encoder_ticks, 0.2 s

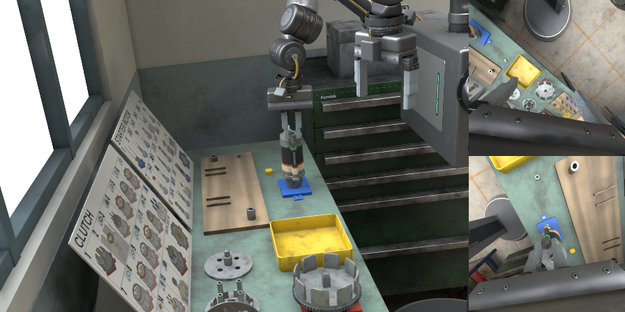R joints 134 4 -125 111 -46 31 -65, 454 -63 977, 0 0 -100, 99 -17 0, 19. L joints 162 41 -113 130 -78 58 -157, 320 270 1160, 0 0 -100, -47 88 0, 110. Torso joints 637. Base. Camera 638 1266 1490, -2 -92 -39, -99 6 -10
3577,2097,627,3315,1523,2403,1310,19,3895,2510,766,3525,1166,2708,258,110,637,0,0,2048

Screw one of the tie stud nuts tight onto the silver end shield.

3595,2085,596,3317,1564,2408,950,19,3895,2510,766,3524,1166,2708,258,110,636,0,0,2048
